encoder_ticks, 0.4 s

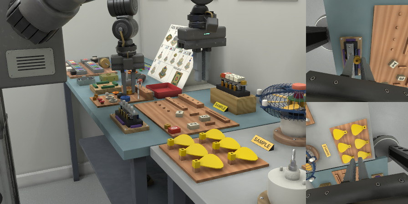R joints 134 47 -129 120 -71 22 63, 450 -351 1074, 0 0 -100, -100 -7 0, 8. L joints 106 1 -106 127 -69 3 114, 352 35 960, 0 0 -100, 99 -17 0, 19. Torso joints 749. Base. Camera 69 -1175 1274, 28 92 -28, 95 -30 -3
3570,2578,575,3412,1239,2300,2763,8,3249,2062,847,3488,1266,2087,3347,19,749,0,0,2048

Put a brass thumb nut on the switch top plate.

3572,2578,575,3412,1238,2301,2762,9,3226,2069,832,3554,1263,2042,3746,0,747,0,0,2048
